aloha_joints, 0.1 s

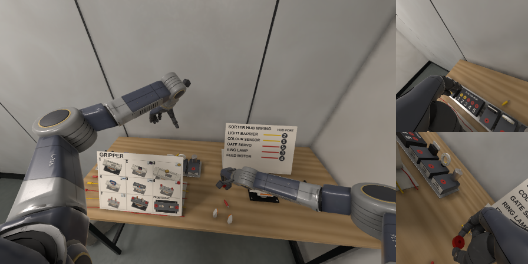R joints 22 75 -114 76 48 -35 52, 559 -22 96, 0 1 -100, 87 49 0, 10, tips 15 30 124, 16 65 125, 7 45 63, -10 42 56, -22 42 51. L joints 33 99 -84 67 60 -98 101, 636 285 384, 13 -8 -99, -36 -93 3, 96, tips 15 12 123, 21 -106 124, 4 -106 125, -13 -107 122, -28 -104 102. Torso joints 701. Base. Camera 120 20 756, 77 18 -61, 22 -98 0
[0.577, 1.732, -1.471, 1.173, 1.041, -1.711, 1.771, 1.00, 0.015, 0.012, 0.123, 0.021, -0.106, 0.124, 0.004, -0.106, 0.125, -0.013, -0.107, 0.122, -0.028, -0.104, 0.102, 0.385, 1.313, -1.984, 1.331, 0.843, -0.605, 0.905, 0.10, 0.015, 0.030, 0.124, 0.016, 0.065, 0.125, 0.007, 0.045, 0.063, -0.010, 0.042, 0.056, -0.022, 0.042, 0.051, 0.701, 0.000, 0.000, 0.000]

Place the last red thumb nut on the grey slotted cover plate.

[0.577, 1.732, -1.471, 1.173, 1.040, -1.712, 1.771, 1.00, 0.015, 0.012, 0.123, 0.021, -0.106, 0.124, 0.004, -0.106, 0.125, -0.013, -0.107, 0.122, -0.028, -0.104, 0.102, 0.496, 1.377, -1.997, 1.369, 0.923, -0.598, 0.864, 0.00, 0.016, 0.036, 0.122, 0.016, 0.059, 0.123, 0.007, 0.044, 0.063, -0.011, 0.043, 0.055, -0.022, 0.042, 0.050, 0.701, 0.000, 0.000, 0.000]
